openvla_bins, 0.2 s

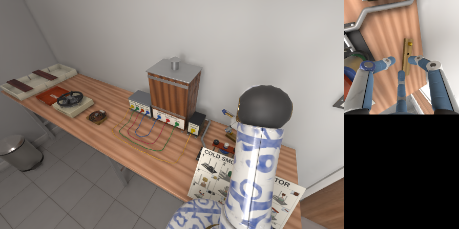R 353 85 822, 14 42 89, 94 -34 1, 34, tips 0 -24 147, 22 12 147, -22 12 147. Base. Camera 1609, 0 -73 -69

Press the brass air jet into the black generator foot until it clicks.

144 131 162 132 122 106 61 128 128 128 128 128 128 128 128 128 128 128 128
